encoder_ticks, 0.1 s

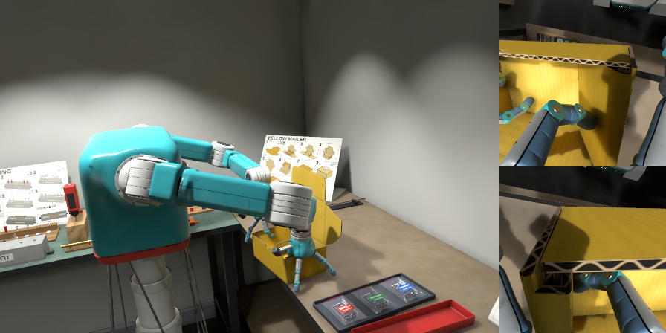R joints 70 45 -89 96 79 -62 11, 440 -167 831, 1 10 -100, 55 83 9, 126, tips 0 -94 109, -7 0 110, 0 56 124, -94 0 109. L joints 68 26 -75 97 69 -68 48, 403 -11 883, 5 -30 -95, -81 55 -22, 126, tips 0 90 112, -9 0 107, 0 -100 105, -95 0 110. Torso joints 491. Base. Camera 27 -1158 1461, 26 93 -26, 95 -29 -8
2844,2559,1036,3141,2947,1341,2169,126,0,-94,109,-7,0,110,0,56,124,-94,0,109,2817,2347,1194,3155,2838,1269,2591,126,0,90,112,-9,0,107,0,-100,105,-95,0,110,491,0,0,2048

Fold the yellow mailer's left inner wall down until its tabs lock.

2834,2547,1028,3116,2958,1338,2151,122,0,-94,109,-9,0,109,0,46,125,-94,0,110,2823,2322,1166,3115,2841,1236,2585,126,0,91,112,1,0,116,0,-100,105,-95,0,110,490,0,0,2048
